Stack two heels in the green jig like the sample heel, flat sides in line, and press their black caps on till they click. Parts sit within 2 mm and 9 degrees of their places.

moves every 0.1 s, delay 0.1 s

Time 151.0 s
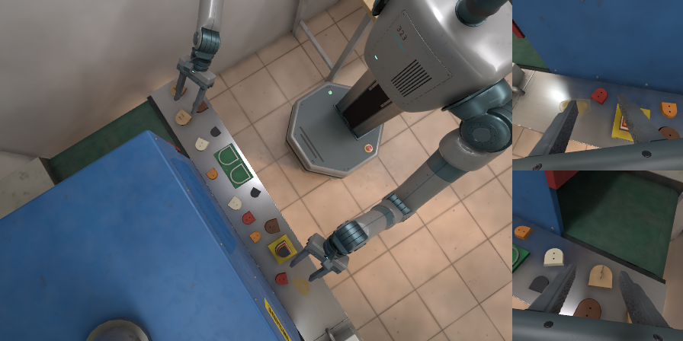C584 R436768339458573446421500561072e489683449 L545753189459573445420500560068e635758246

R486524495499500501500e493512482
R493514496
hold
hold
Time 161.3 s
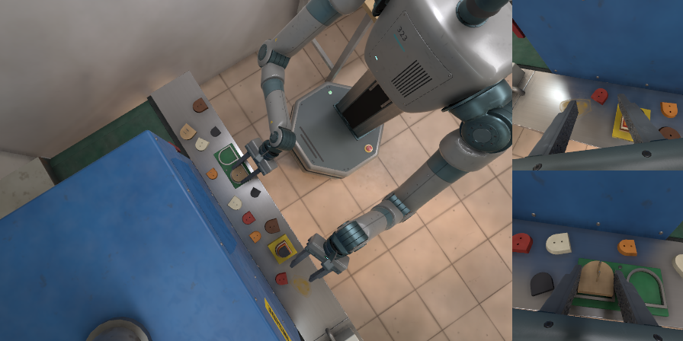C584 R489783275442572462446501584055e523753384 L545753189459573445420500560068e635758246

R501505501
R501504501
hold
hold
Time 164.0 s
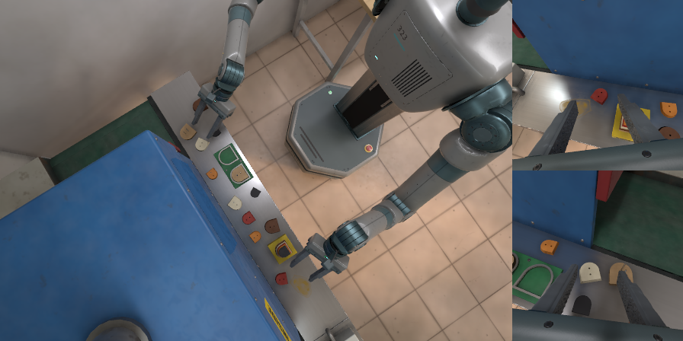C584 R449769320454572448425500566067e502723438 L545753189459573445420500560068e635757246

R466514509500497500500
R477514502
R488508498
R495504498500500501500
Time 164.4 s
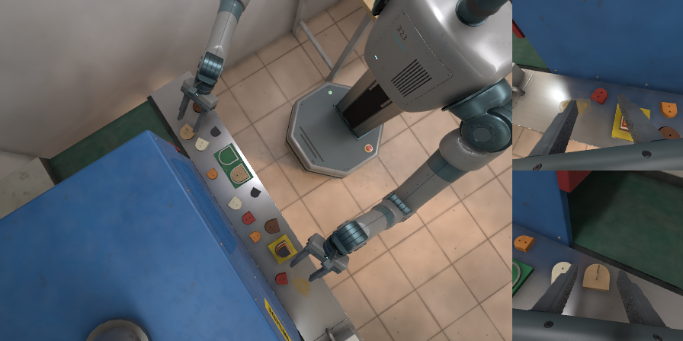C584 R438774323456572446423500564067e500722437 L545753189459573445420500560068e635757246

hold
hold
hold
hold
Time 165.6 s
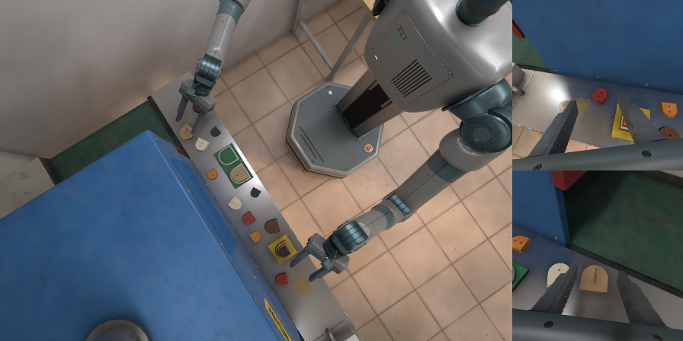C584 R437775322456572446423500564071e500722436 L545753189459573445420500560068e635757246

R494528488
R496529491
R498525495
R500518498
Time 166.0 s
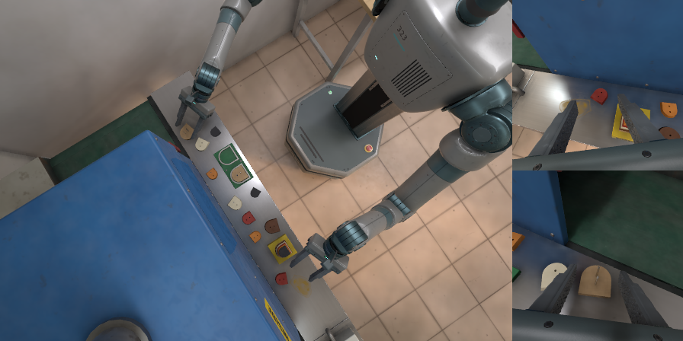C584 R435785319456572446423500564071e501727431 L545753189459573445420500560068e635757246

R500510500
hold
hold
hold
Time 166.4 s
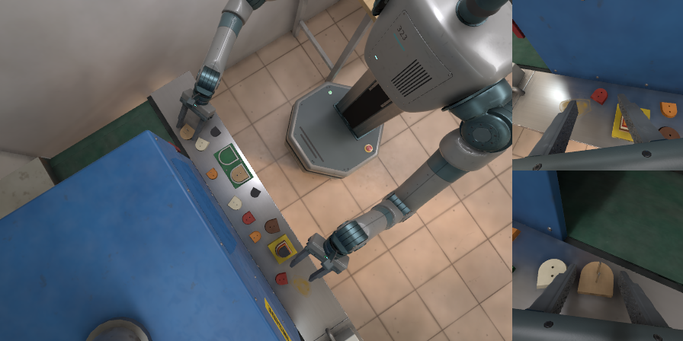C584 R435788319456572446423500564071e502728431 L545753189459573445420500560068e635757246

hold
R501499500500500500460
R501499500500500500460
R501499500500500500460
R501499500500500500490
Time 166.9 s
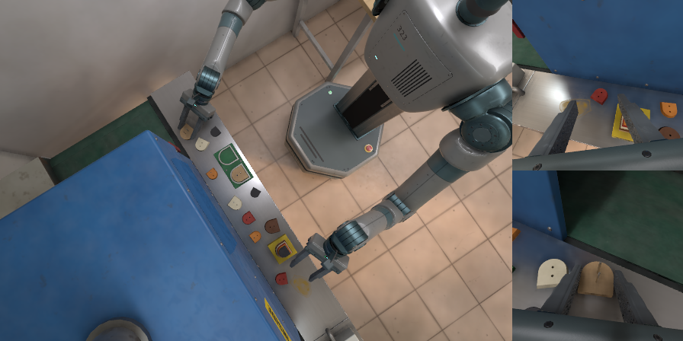C584 R435788319456572446423500564055e502728430 L545753189459573445420500560068e635757246

R503494500500500500490
R507487499500501500490
R514479495500503500500
R525474488500507500500
R535474481500511500500
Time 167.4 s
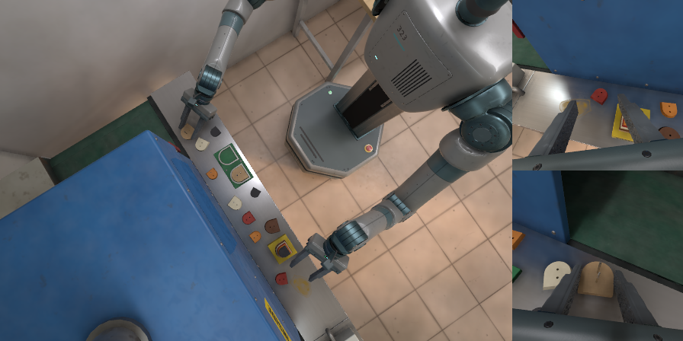C584 R439782317454572448425500566055e502728431 L545753189459573445420500560068e635757246

R543476476500515500500e510524473
R547480473500517500500
R550484471500517500500
R551489469500514500500
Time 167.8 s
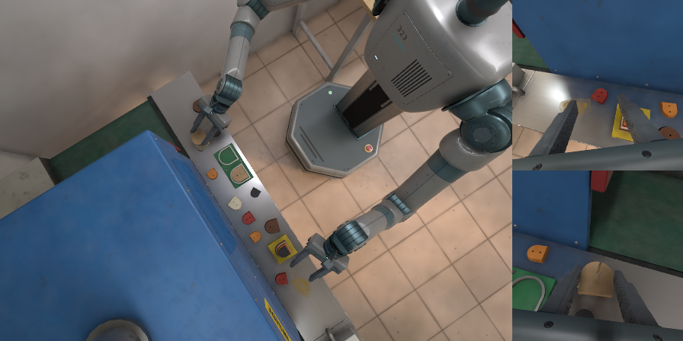C584 R453776309446572457437500578055e507737421 L545753189459573445420500560068e635758246

R552493468500511501500
R550498469500507501500
R545503472e517520464
R536507478
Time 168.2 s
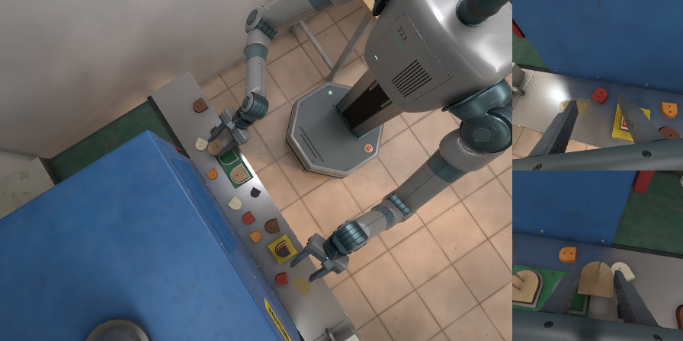C584 R470775298441572462446500584055e513747406 L545753189459573445420500560068e635758246

R525511484
R515511491
R507507496
hold
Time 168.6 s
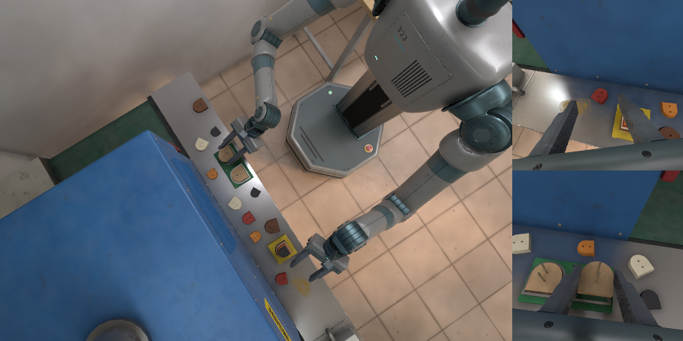C584 R476778294441572463446500584055e517750402 L545753189459573445420500560068e635758246

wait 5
R500499501
hold
hold
R500500501
R500503501
R501505502
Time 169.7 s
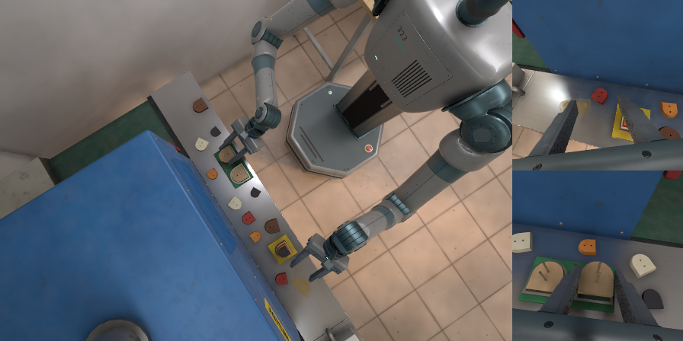C584 R476779294442572462446500584055e517750402 L545753189459573445420500560068e635758246

R501506501
R501506501
R501507501
R501507501
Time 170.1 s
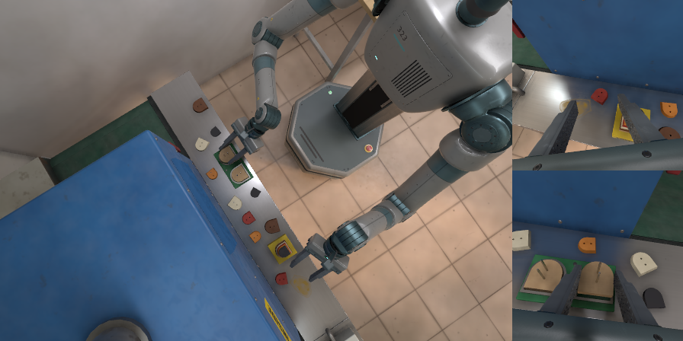C584 R476781294441572462446500584055e518750403 L545753189459573445420500560068e635758246

R501507501
R500506501
R500506500
R500505500
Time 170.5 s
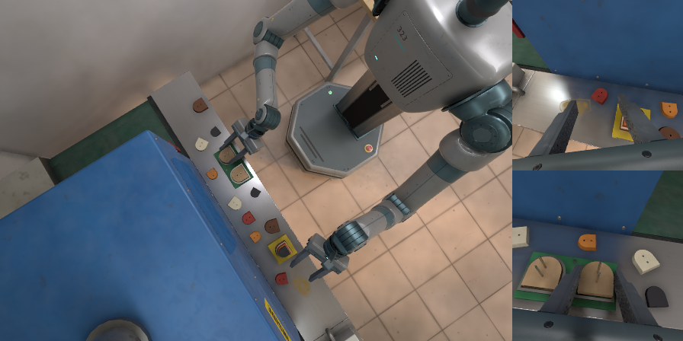C584 R476783294441572462446500584055e519751403 L545753189459573445420500560068e635758246

R501505500
hold
hold
hold
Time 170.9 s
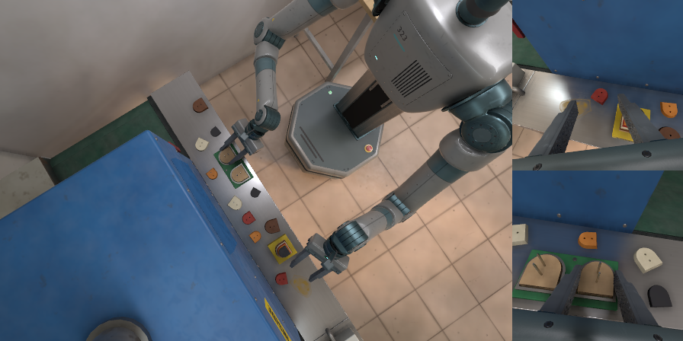C584 R476785294441572462446500584055e519751403 L545753189459573445420500560068e635758246

R500500501500500500512
hold
hold
hold
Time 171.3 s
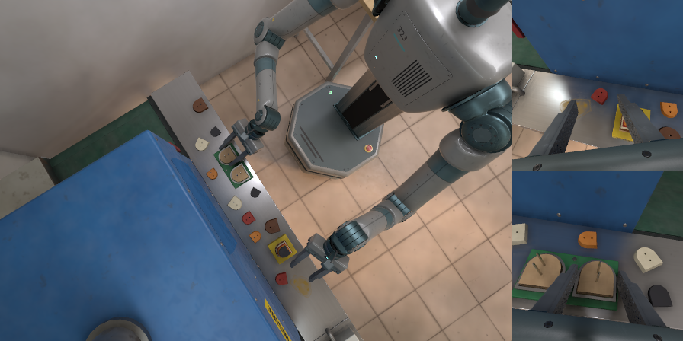C584 R476785294442572462446500584067e519751403 L545753189459573445420500560068e635758246

R502495503
R506487507
R507478517
R506470529500500499500e490490523
R500468542e486484535
